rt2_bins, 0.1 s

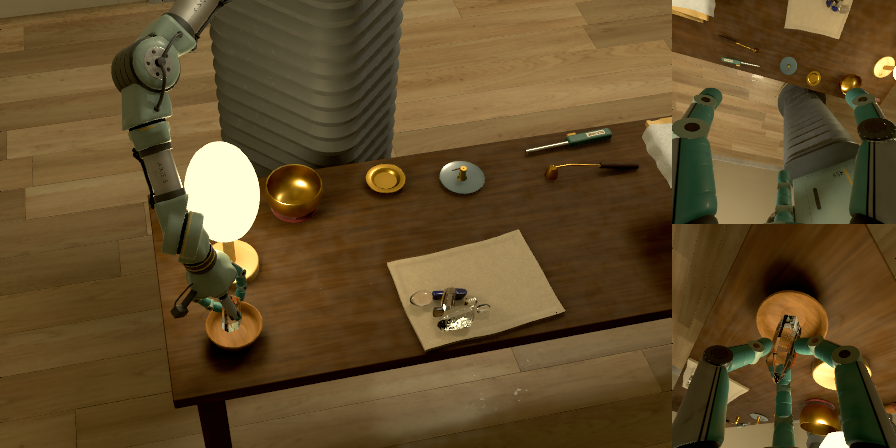R 281 -672 794, 19 20 -96, -85 53 -6, 29, tips 0 -23 146, 19 10 145, -20 11 146. L 452 -28 1319, 0 0 -100, 0 -100 0, 142, tips 0 82 147, 71 -41 147, -71 -41 147. Camera 993 -1454 2244, -34 55 -76, 84 54 1

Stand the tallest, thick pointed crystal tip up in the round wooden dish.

0 128 128 128 128 128 128 229 128 128 128 128 128 128 128 128 128 128 128 128 128 128 128 0 128 128 128 128 128 128 128 128 128
